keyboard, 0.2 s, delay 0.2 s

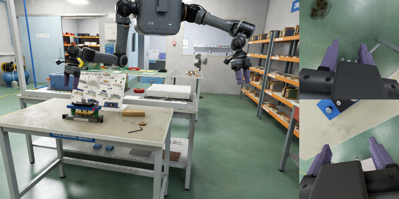R -475 234 1134, -16 98 -12, 82 6 -57, 80. L 511 162 1013, 18 95 -26, -93 8 -35, 42. Base. Camera 463, 1 26 97, 100 -2 0

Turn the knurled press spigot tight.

esc
